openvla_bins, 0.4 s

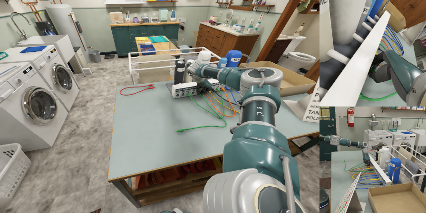R 277 -91 801, -5 70 71, 97 -15 22, 8, tips 15 36 123, 23 59 125, 6 59 124, -10 43 56, -22 42 51. Base. Head -36 43. Camera 1381, 0 -73 -68

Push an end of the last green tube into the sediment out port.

126 126 130 129 132 132 0 131 140 120 127 122 125 127 121 124 128 128 128 128 128 128 128 128 128 128 128
